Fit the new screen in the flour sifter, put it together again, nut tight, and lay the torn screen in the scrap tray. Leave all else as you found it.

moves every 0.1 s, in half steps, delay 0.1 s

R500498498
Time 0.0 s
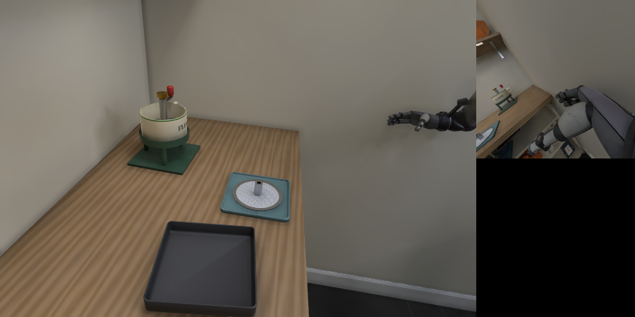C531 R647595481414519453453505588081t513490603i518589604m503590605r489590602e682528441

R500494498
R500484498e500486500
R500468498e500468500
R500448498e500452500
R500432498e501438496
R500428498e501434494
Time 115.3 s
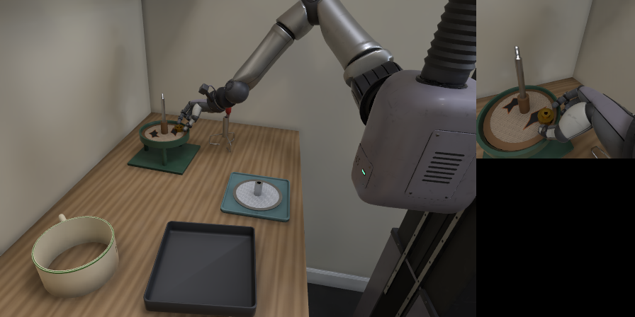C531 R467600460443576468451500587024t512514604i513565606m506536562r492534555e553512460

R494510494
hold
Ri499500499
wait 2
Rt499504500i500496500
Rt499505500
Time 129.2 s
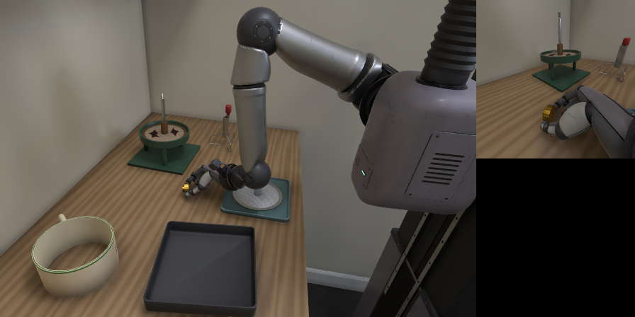C531 R479620408425563482477500597014t513520604i513558605m506537556r492535550e515523407

R494486499511500459500
R493488497513500448500t501506499i501494499m500500501r500500501
R495492496513500441500t501507499i501493499
R494492494514500438500t500508499i501492499m499500500r500500499
R491494494513500436500t500509498i501491498m500501498r500501498
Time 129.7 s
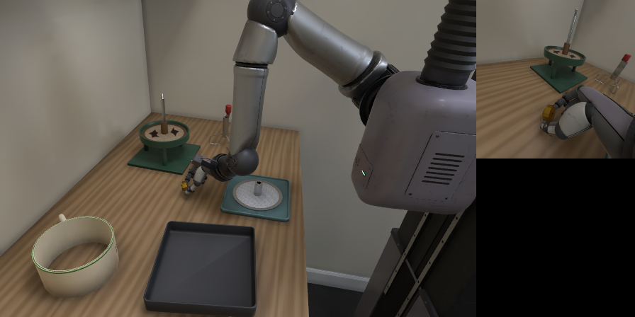C531 R478619408446583488477499597014t513521604i512558605m506537556r492535550e519514406

R490494492514500438500t501510498i502490498m500500498
R490496492514500438500t502511497i502489497m500500498r500501498
R491498494514500435500m500500498
R492500496514500435500
R494500494513500433500t501511498m500501499
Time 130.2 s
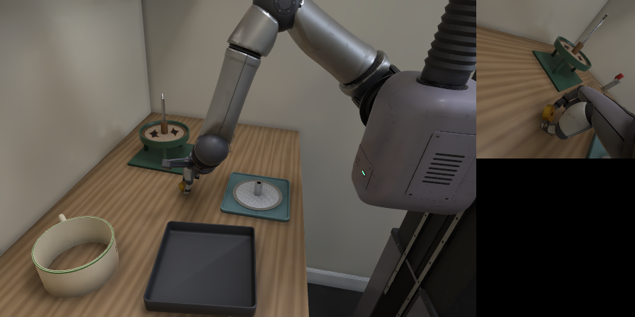C531 R477618408484599498477499597014t513521604i513557605m506537553r492536548e522510403

R494502494513500433500
R494502494514500435500
R494504494514498435500
R492504496513498436500
R492504496513500436500
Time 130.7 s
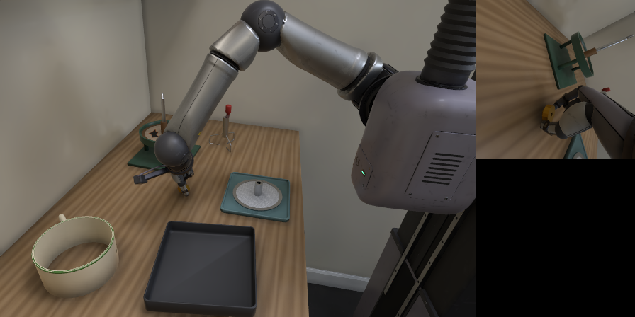C531 R477619408522597506477499597014t513521605i513557605m506538553r492536547e516520407

R495504496512500442500
R497504495511500452500
R499502496508500466500
R501500497504500478500
R502500499504500488500
